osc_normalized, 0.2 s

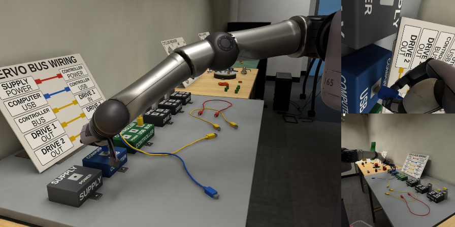R 634 -193 891, -35 -70 -63, 92 -40 -7, 4, tips 13 27 104, 13 51 106, 6 38 52, -8 37 47. Base. Camera 589 535 1209, -18 -93 -31, -98 19 0

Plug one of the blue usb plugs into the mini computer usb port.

[0.005, -0.005, 0.058, 0.000, 0.000, 0.000, 1.00, 0.000, 0.000, 0.000, 0.000, 0.000, 0.000, 0.000, 0.000, 0.000, 0.000, 0.000, 0.000, 0.000, 0.000, 0.000]
